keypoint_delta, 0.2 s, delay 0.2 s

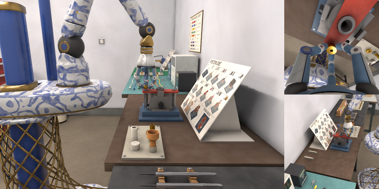R 17 188 955, -2 100 0, -5 0 -100, 24, tips 0 -19 146, 17 11 146, -18 10 147. Base. Camera 337, 0 24 97, 100 1 0

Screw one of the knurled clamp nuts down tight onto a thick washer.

R500500499523501476480501531t500509496i491495496m511494495 B500500500
